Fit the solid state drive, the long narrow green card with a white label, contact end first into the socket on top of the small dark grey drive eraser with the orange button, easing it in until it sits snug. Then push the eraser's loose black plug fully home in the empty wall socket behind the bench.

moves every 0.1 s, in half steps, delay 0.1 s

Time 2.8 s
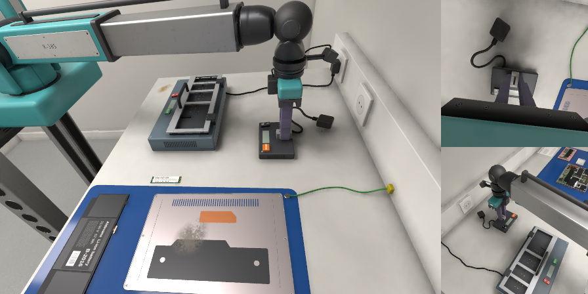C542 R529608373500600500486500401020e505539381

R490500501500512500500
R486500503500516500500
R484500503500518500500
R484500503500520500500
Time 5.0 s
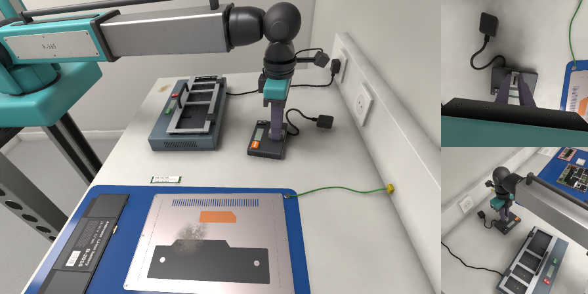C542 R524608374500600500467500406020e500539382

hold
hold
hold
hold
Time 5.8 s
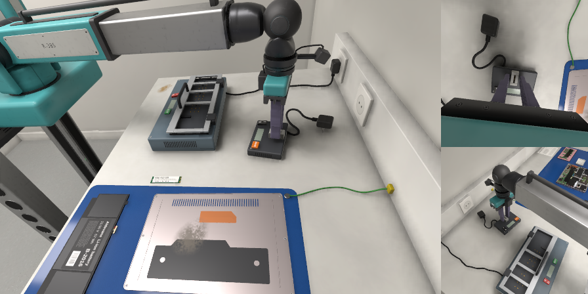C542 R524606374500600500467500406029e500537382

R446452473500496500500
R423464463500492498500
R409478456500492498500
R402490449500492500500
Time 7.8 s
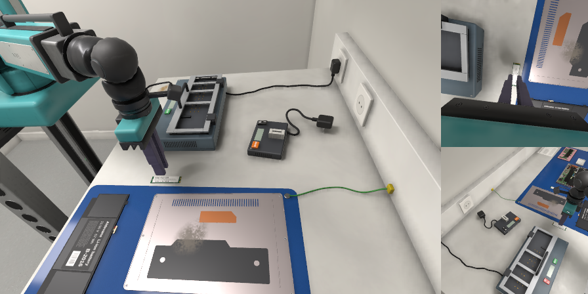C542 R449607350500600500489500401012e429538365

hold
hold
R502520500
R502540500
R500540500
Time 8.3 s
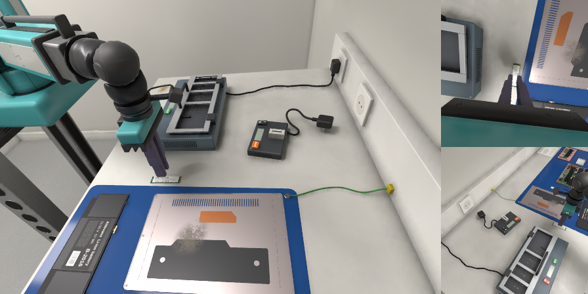C542 R449609350500600500489500401012e429539365

R500526500
R500514504
R501508508
R503504516
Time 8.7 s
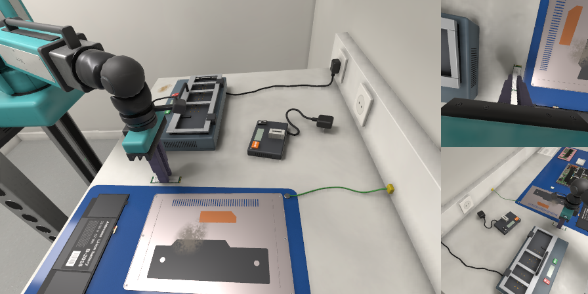C542 R449615350500600500489500401012e429544365

R502498520500500500506
R495486516
R485472509500500500518
R474470504
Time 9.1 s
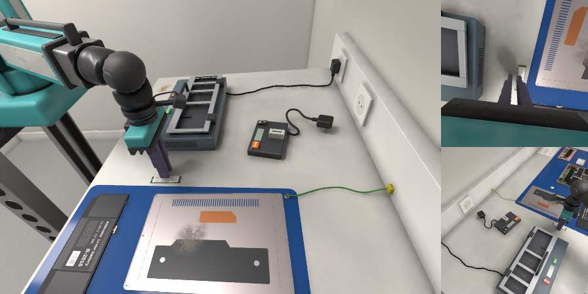C542 R449613354500600500489500401012e429544368

R468474501
R478486500
hold
R500500500
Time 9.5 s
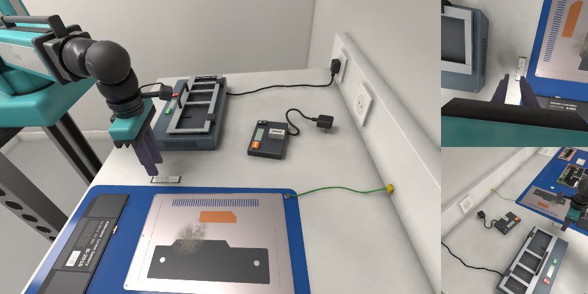C542 R444609354500600500489500401030e424540369

hold
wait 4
R500502500
hold
hold
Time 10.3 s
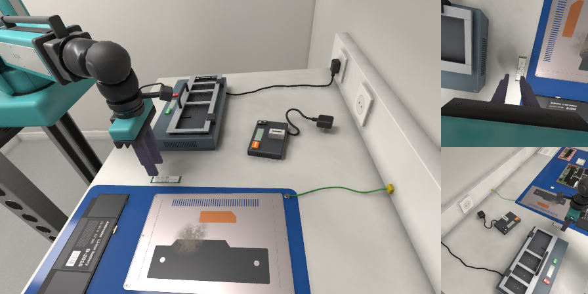C542 R444609354500600500489500401030e424540369

hold
R503506492500500500493
R507512485500500500483
R510518481
R510520483
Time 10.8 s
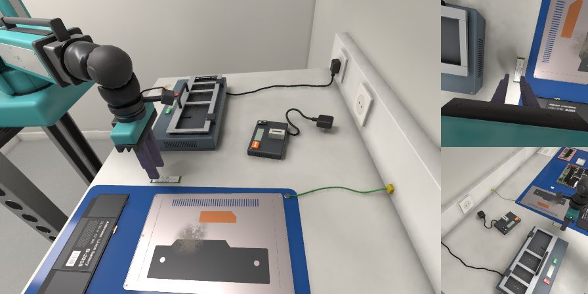C542 R445611352500600500489500401030e425541368

R507518489
R503514494
R500512498
R500510500
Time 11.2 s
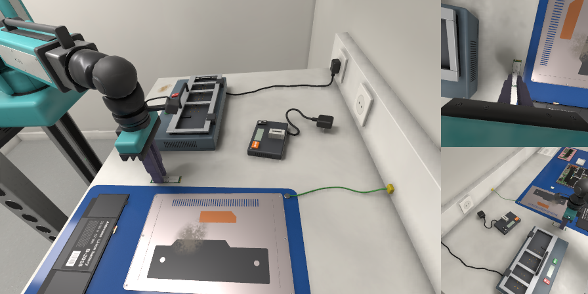C542 R446614350500600500489500401013e426544365

R500506500
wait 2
R500504504
R501504508
R501504514
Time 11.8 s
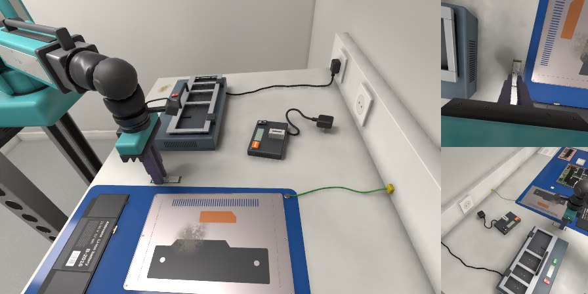C542 R446615350500600500489500401013e426545365

R503504516
R503504516
R503504512
R501504508
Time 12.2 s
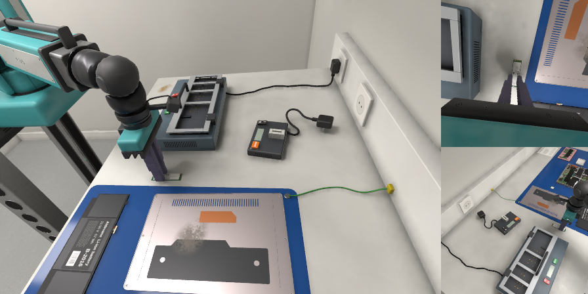C542 R446615353500600499489499401013e426545368

hold
hold
hold
R498498502
R496492502502500500507
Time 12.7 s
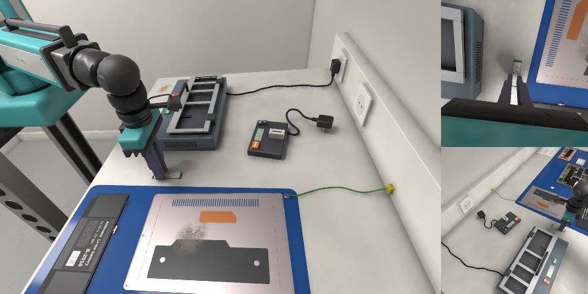C542 R446615353500600500489500401013e426545369

R490492501
R486496499500502500517
R490498499
R496498500500500500500
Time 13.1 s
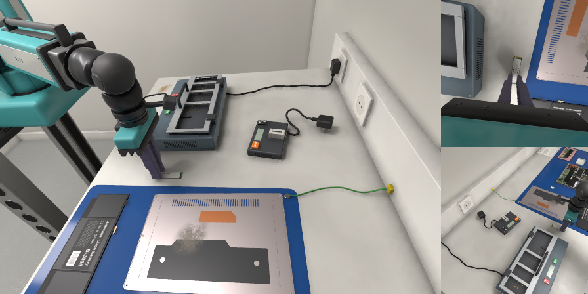C542 R444614353500600500488500401017e424544368

hold
R500502500
R500506500
R500508500
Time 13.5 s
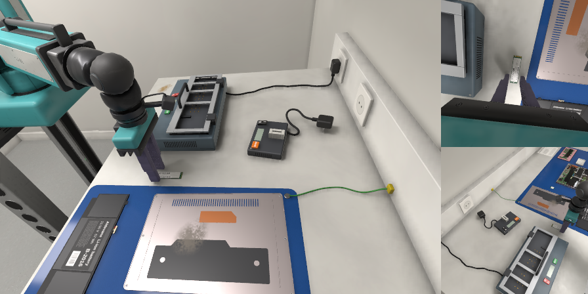C542 R444614353500600500488500401030e424544368

R500510500
R500508500
hold
R502502500
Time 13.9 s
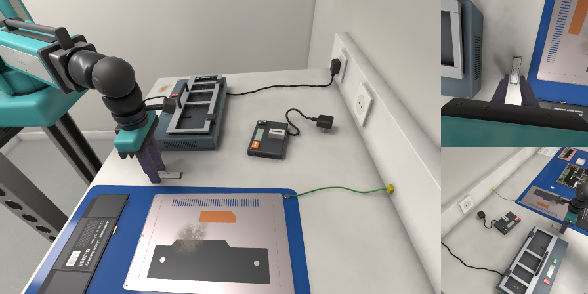C542 R444615353500600500488500401030e424545368

hold
hold
R502500500
R502498500500500500488
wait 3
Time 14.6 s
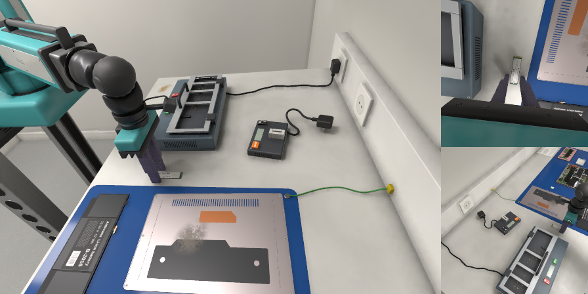C542 R444615353500600500488500401026e424545369

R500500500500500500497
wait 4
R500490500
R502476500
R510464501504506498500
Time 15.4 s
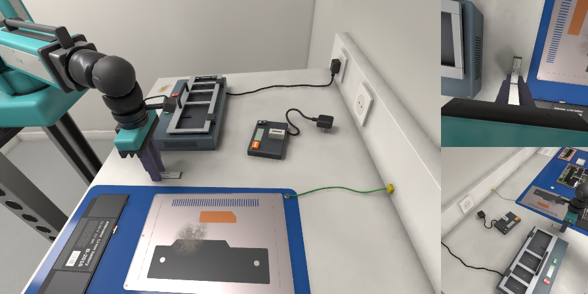C542 R444614353500600500488500401019e424544369

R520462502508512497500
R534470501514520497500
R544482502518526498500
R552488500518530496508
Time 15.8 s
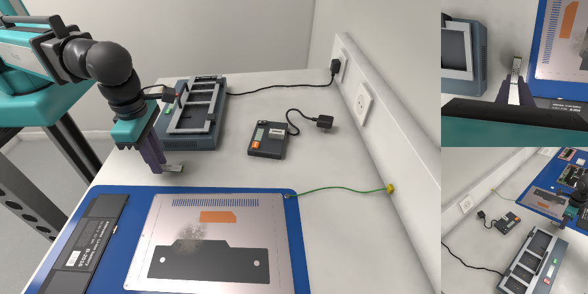C542 R448607354502600506480506402020e427539365

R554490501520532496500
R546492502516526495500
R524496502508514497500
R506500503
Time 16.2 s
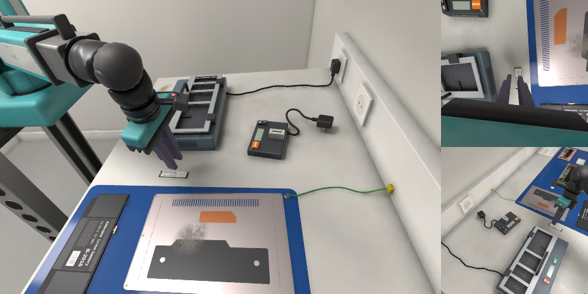C542 R458605354507598518461519410018e434538357

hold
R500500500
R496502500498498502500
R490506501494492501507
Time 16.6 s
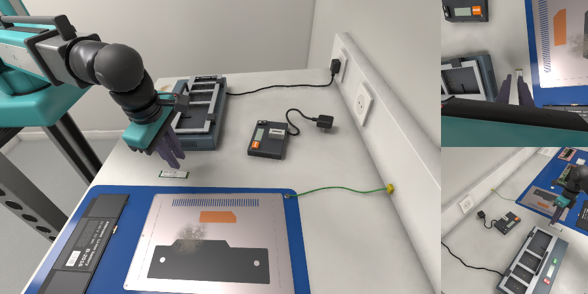C542 R459605354508598519459520411018e434538357

R480512502488486503500
R472518502482480504512
R468520501479478506500
R468520501481478506500
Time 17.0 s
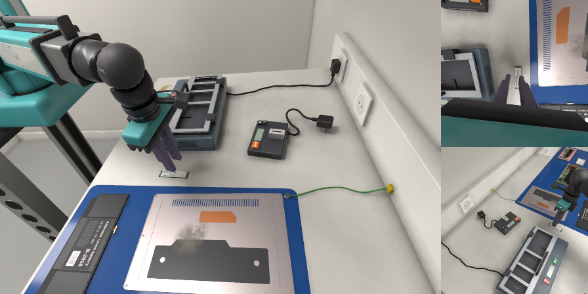C542 R455608355504599511467512406030e432539362

R476522500486482505500
R486526501490488503500
R494524499
R498520500
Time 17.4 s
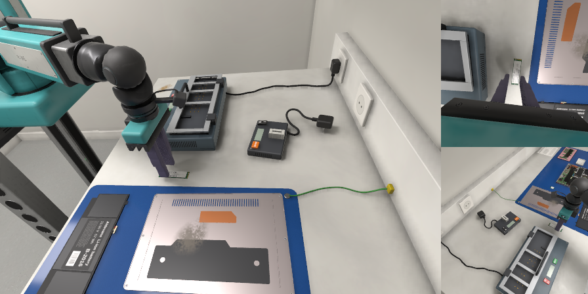C542 R450612355500600501479501402030e430543369

R500514500
R502508500
hold
hold
